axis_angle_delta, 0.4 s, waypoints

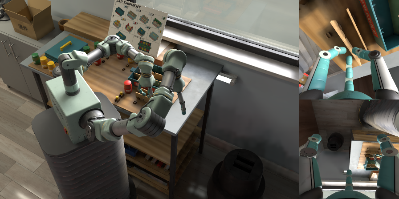R 377 -321 1274, 0 0 -100, 0 100 0, 142, tips 0 -82 147, 71 41 147, -71 41 147. L 460 48 965, 0 0 -100, 90 44 0, 18, tips 0 17 146, 15 -8 147, -15 -8 146. Base. Camera -235 -1147 2340, 36 60 -72, 85 -53 -2

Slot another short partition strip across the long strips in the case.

right position: 0.0 0.1 0.0; rotation: -0.89 -0.45 0.01 0.1
left position: -0.2 -0.5 -0.8; rotation: -0.77 0.33 0.54 0.4; gripper: 1.7; thumb: 0.0 0.0 0.0; index: 0.0 0.0 0.0; middle: -0.1 0.0 0.0
base: 0.0 0.0 0.0
